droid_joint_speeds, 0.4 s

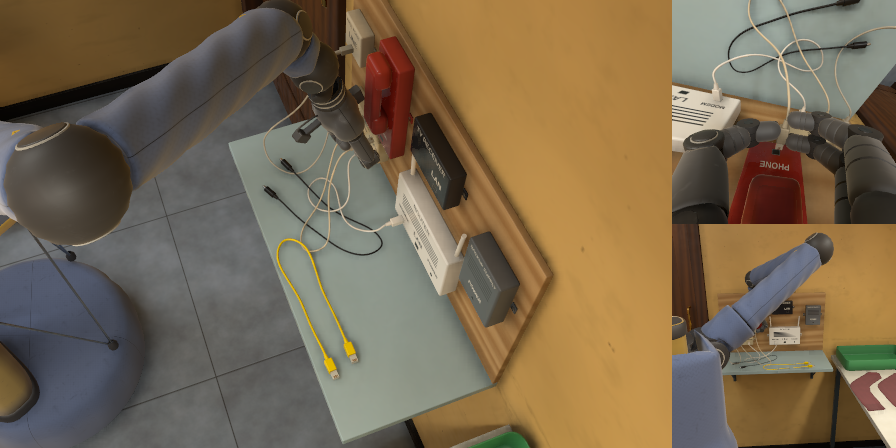R joints 9 126 -16 121 -53 13 52, 568 -669 163, 30 -11 -95, 32 95 0, 6, tips 0 -16 159, 15 13 160, -15 13 161. Torso joints 567. Base. Camera -102 -1177 1238, 41 34 -85, 64 -77 0

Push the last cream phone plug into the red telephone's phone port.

[-0.03, 0.00, 0.02, -0.04, 0.00, -0.01, -0.02, 1.00, 0.000, 0.000, 0.000, 0.000, 0.000, 0.000, 0.000, 0.000, 0.000, 0.000, 0.000, 0.000, 0.000]
